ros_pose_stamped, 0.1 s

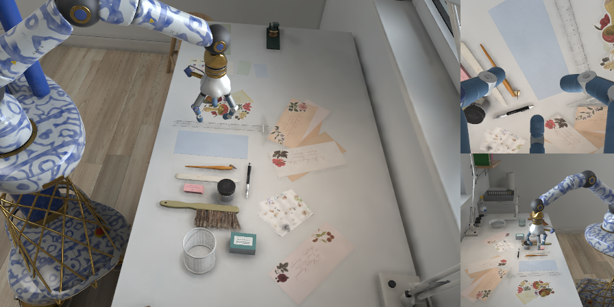R 328 515 148, 0 -1 -100, 17 99 -1, 66, tips 0 -49 147, 32 18 139, -32 18 139. Camera 973 -37 939, -47 46 -75, 66 75 5
pose: {position: {x: 0.3283, y: 0.5155, z: 0.1479}, orientation: {x: 0.083, y: 0.996, z: -0.004, w: 0.002}}
gripper: {position: 0.0659}
thumb: {thumb_x: 0.0000, thumb_y: -0.0493, thumb_z: 0.1468}
index: {index_x: 0.0319, index_y: 0.0183, index_z: 0.1389}
middle: {middle_x: -0.0319, middle_y: 0.0183, middle_z: 0.1389}

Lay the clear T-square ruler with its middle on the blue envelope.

pose: {position: {x: 0.3202, y: 0.5412, z: 0.1023}, orientation: {x: 0.101, y: 0.995, z: -0.002, w: 0.002}}
gripper: {position: 0.0545}
thumb: {thumb_x: 0.0000, thumb_y: -0.0378, thumb_z: 0.1398}
index: {index_x: 0.0290, index_y: 0.0165, index_z: 0.1344}
middle: {middle_x: -0.0290, middle_y: 0.0165, middle_z: 0.1344}
